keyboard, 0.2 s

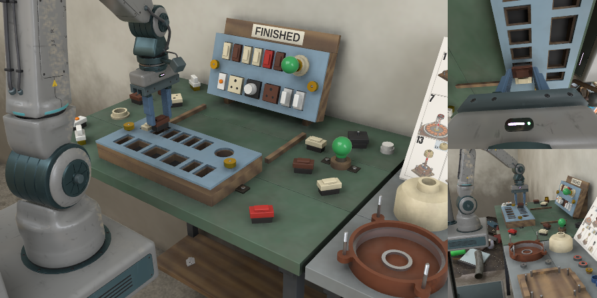R -172 484 1091, 0 100 0, -63 0 -78, 43. Camera 565, -2 47 88, 100 4 0

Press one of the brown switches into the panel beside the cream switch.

> x12
